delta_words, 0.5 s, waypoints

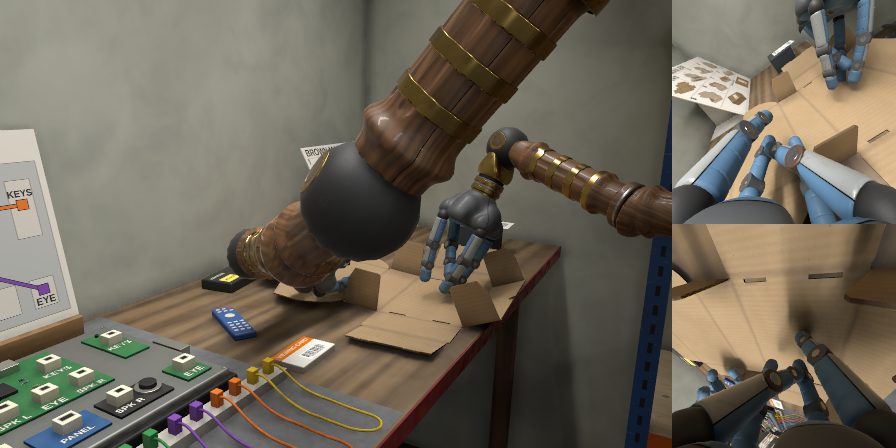R 218 355 1115, -43 90 -9, 22 1 -98, 0, tips 0 26 161, 35 2 191, -1 35 190, -32 4 190. L 35 322 1092, 57 26 78, 82 -23 -53, 0, tips 0 -26 162, 32 -6 189, -1 -34 190, -31 -6 189. Base. Camera 401, 0 22 98, 100 -1 0

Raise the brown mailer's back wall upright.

R left 2 down 12 near 3 tipnear 1 tipleft 2t500502499i529506501m500498500r500500500 L right 30 up 20 near 15 tipaway 10 cw 1 tipleft 16t500499499i500500500m500501500r499506500 B500500500
